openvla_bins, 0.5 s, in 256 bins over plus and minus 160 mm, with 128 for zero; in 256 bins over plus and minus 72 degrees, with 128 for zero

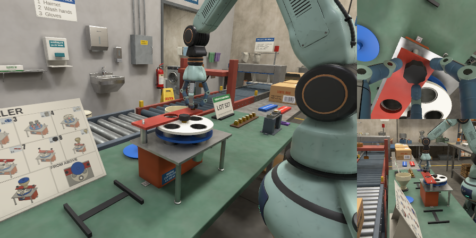R 61 -64 829, -2 96 29, 72 22 -66, 50, tips 0 -33 146, 28 16 147, -29 16 146. Base. Camera 426, 2 -95 -30

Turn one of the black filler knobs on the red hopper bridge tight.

128 128 128 130 58 106 89 128 128 128 128 128 128 128 128 128 128 128 128
